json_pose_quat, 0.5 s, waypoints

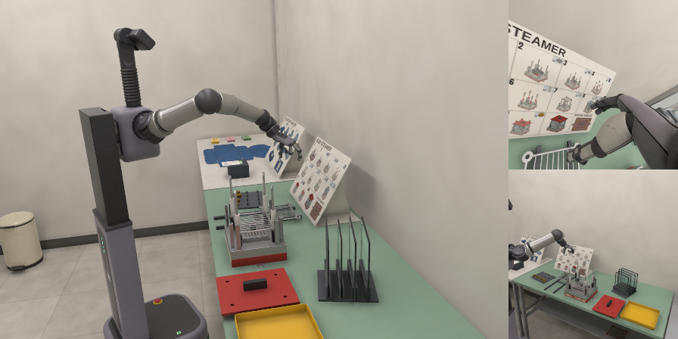R 567 -369 1032, 18 7 -98, 47 -88 2, 73, tips 12 -4 104, 20 82 105, 5 82 105, -8 34 55. Base. Camera -412 -1750 1503, 48 83 -29, 85 -52 -6
{"arm": {"position": [0.567, -0.369, 1.032], "rotation": [0.015, -0.966, -0.240, -0.096], "gripper": 0.073, "thumb": [0.012, -0.004, 0.104], "index": [0.020, 0.082, 0.105], "middle": [0.005, 0.082, 0.105], "ring": [-0.008, 0.034, 0.055]}, "base": [0.000, 0.000, 0.000]}

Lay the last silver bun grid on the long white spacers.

{"arm": {"position": [0.526, -0.332, 0.885], "rotation": [-0.033, -0.993, 0.109, -0.010]}}
